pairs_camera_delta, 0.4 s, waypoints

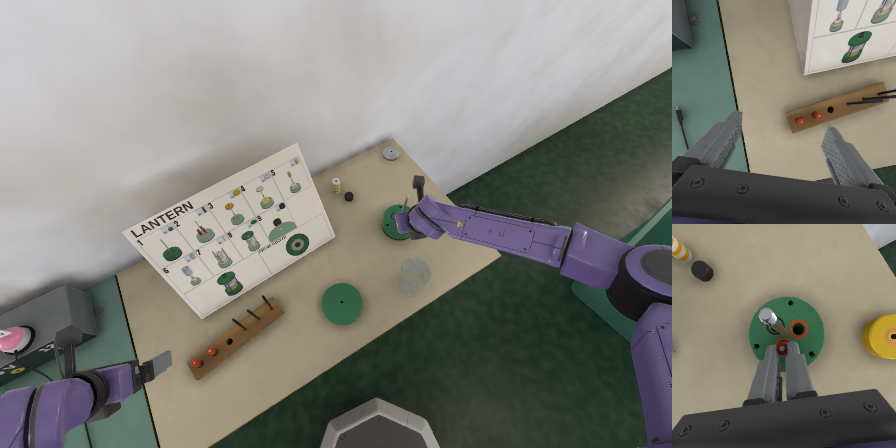R 186 -4 838, -6 5 100, 98 -20 7, 12. L -374 268 577, -4 14 99, 98 -18 7, 94. Base. Camera 814, -3 -47 -88

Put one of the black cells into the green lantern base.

R: position x=+0 y=+8 z=+14 rotation rx=+0.1 ry=+0.0 rz=+0.0 grip=-12 | L: position x=+0 y=+0 z=+0 rotation rx=+0.0 ry=+0.1 rz=-0.1 | base forward=+0 left=+0 turn_left=+0.0
